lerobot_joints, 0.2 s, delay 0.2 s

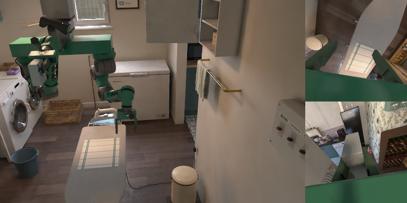R joints -35 33 65 54 117 95 -13, 606 25 1710, 98 0 -21, 0 -100 0, 33. L joints 26 -58 82 92 130 146 -73, 315 355 1199, 13 -9 -99, 14 -98 11, 104. Torso joints 540. Base. Camera 1606 408 2047, -89 8 -45, 10 100 -2
{"right_j1.pos": -35.1, "right_j2.pos": 32.9, "right_j3.pos": 65.1, "right_j4.pos": 54.0, "right_j5.pos": 116.8, "right_j6.pos": 94.6, "right_j7.pos": -12.5, "right_grip.pos": 32, "left_j1.pos": 26.5, "left_j2.pos": -58.2, "left_j3.pos": 82.4, "left_j4.pos": 92.1, "left_j5.pos": 130.1, "left_j6.pos": 146.1, "left_j7.pos": -73.3, "left_grip.pos": 100, "t1.pos": 539.6, "forward.pos": 0.0, "left.pos": 0.0, "turn_left.pos": 0.0}

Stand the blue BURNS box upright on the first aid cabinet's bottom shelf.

{"right_j1.pos": -35.1, "right_j2.pos": 32.9, "right_j3.pos": 65.1, "right_j4.pos": 54.0, "right_j5.pos": 116.8, "right_j6.pos": 94.5, "right_j7.pos": -12.5, "right_grip.pos": 25, "left_j1.pos": 26.5, "left_j2.pos": -58.3, "left_j3.pos": 82.5, "left_j4.pos": 92.1, "left_j5.pos": 130.0, "left_j6.pos": 146.1, "left_j7.pos": -73.4, "left_grip.pos": 100, "t1.pos": 539.7, "forward.pos": 2.1, "left.pos": 2.1, "turn_left.pos": 1.5}
